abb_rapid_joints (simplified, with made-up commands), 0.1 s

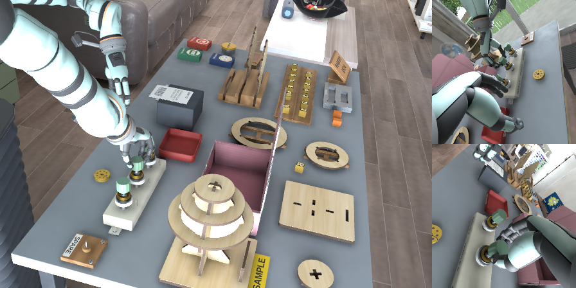R joints 120 42 -139 104 9 -4 119, 502 -87 101, -1 0 -100, 66 75 0, 21, tips 12 22 104, 20 56 105, 5 57 105. L joints 60 60 -52 120 93 -71 30, 432 101 148, 0 0 -100, -51 86 0, 52, tips 13 -7 105, 20 -72 105, 5 -72 105. Torso joints 291. Camera 603 -873 732, 7 81 -58, 99 -2 10
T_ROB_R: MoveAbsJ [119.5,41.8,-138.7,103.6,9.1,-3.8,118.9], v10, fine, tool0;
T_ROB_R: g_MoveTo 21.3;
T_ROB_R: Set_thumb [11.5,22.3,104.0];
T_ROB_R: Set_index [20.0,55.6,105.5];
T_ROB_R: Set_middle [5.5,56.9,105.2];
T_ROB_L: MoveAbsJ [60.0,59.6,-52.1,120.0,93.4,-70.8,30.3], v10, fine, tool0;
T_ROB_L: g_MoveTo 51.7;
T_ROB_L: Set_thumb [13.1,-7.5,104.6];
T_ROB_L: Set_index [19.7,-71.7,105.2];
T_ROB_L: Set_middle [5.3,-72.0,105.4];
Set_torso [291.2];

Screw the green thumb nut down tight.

T_ROB_R: MoveAbsJ [124.8,34.8,-141.6,109.4,37.3,-26.1,133.3], v300, fine, tool0;
T_ROB_R: g_MoveTo 6.4;
T_ROB_R: Set_thumb [15.0,40.7,98.0];
T_ROB_R: Set_index [19.2,45.7,102.1];
T_ROB_R: Set_middle [5.1,47.7,101.4];
T_ROB_L: MoveAbsJ [60.0,59.6,-52.1,120.1,93.4,-70.8,30.3], v10, fine, tool0;
T_ROB_L: Set_thumb [13.1,-7.2,104.6];
T_ROB_L: Set_index [19.7,-71.9,105.2];
T_ROB_L: Set_middle [5.3,-72.2,105.5];
